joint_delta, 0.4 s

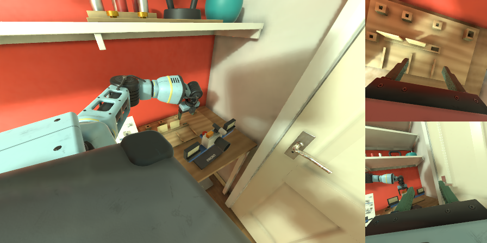R joints 86 70 -121 129 77 57 155, 386 -176 262, 63 69 36, 74 -67 -1, 62. L joints 106 62 -103 80 -109 82 -77, 524 542 164, 6 35 -93, 99 -14 1, 85. Torso joints 483. Base. Head 51 39. Camera 112 67 616, 49 61 -63, 78 -63 0

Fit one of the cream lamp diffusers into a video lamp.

R500500500499500500501500 L448558492469500420422500 B500500500
